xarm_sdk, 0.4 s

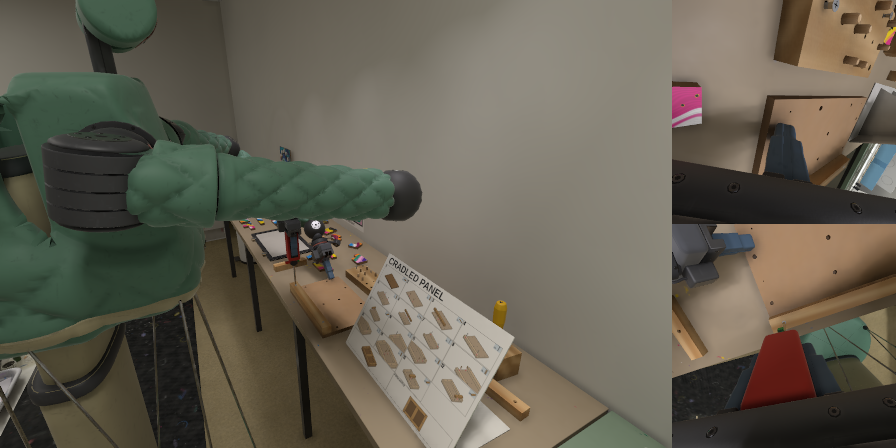R 437 319 985, 0 -1 -100, 4 -100 1, 42. L 585 357 827, 10 -67 -73, 11 -72 68, 0. Base. Camera 250 -824 1515, 27 89 -36, 95 -31 -3
right.set_servo_cartesian([436.7, 319.4, 985.1, 179.5, 0.3, 2.3])
right.set_gripper_position(323)
left.set_servo_cartesian([584.8, 357.0, 827.5, 137.2, 0.0, 8.7])
left.set_gripper_position(0)
base.move(0.0, 0.0, 0.0)

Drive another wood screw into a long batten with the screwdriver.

right.set_servo_cartesian([439.7, 303.0, 1027.0, 179.9, 0.5, 1.3])
right.set_gripper_position(246)
left.set_servo_cartesian([594.6, 350.3, 858.0, 141.6, -0.2, 8.8])
left.set_gripper_position(155)
base.move(0.3, 0.1, -0.1)
